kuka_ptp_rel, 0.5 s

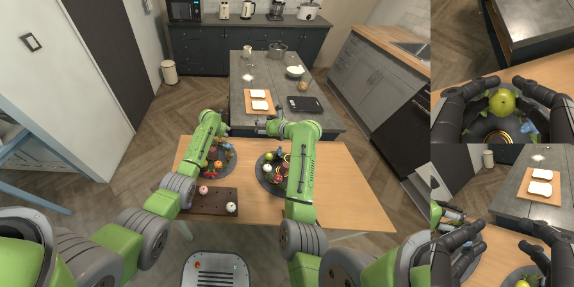R joints 10 -21 78 61 49 -82 86, 657 -194 1087, 77 28 -58, 34 -94 0, 45, tips 18 -30 146, 18 31 146, -18 32 147, -18 -31 146. L joints -16 30 19 54 26 -81 109, 739 2 943, 54 -19 -82, -34 -94 0, 15, tips 18 20 145, 18 -10 143, -18 -26 147, -18 26 147. Torso joints 755. Base. Head 3 50. Camera 111 3 1597, 63 3 -77, 5 -100 0

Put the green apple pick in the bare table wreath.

R: GRIP(45.8)
L: PTP_REL {A1 0.01, A2 0.35, A3 -1.07, A4 -0.94, A5 -0.72, A6 2.07, A7 -0.84}
L: GRIP(13.8)
